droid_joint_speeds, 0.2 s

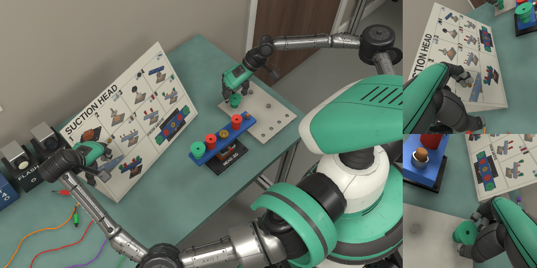R joints 94 50 -96 94 108 -50 -35, 529 -115 899, 0 1 -100, 33 95 0, 23, tips 15 19 125, 15 70 126, 7 44 74, -10 40 66, -21 39 59. L joints 64 61 -23 74 95 -99 -52, 520 419 1051, 1 0 -100, -51 86 0, 65, tips 15 -7 125, 24 -87 126, 7 -87 125, -10 -41 66, -21 -39 59. Torso joints 238. Base. Camera -102 610 2099, 41 -37 -83, -68 -74 -1

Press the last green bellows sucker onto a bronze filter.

[0.00, 0.00, 0.00, 0.00, 0.00, 0.00, 0.00, 0.93, 0.005, 0.056, -0.014, 0.007, -0.057, -0.018, 0.000, -0.001, -0.009, 0.000, 0.003, -0.012, -0.002, 0.000, -0.011, 0.00, 0.00, 0.00, 0.00, 0.00, 0.00, 0.00, 0.32, 0.000, 0.000, 0.000, 0.000, 0.000, 0.000, 0.000, 0.000, 0.000, 0.000, 0.000, 0.000, 0.000, 0.000, 0.000, 0.000, 0.000, 0.000, 0.00]
